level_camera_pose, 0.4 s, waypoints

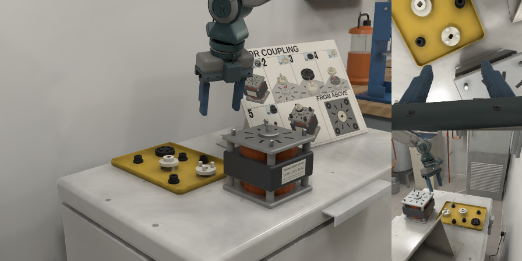R 47 242 985, -9 96 25, 92 -2 39, 66. Camera 423, -1 29 96, 100 2 0
R512561496491596525592498539066

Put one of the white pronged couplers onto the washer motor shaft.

R505580506499600503591500542066
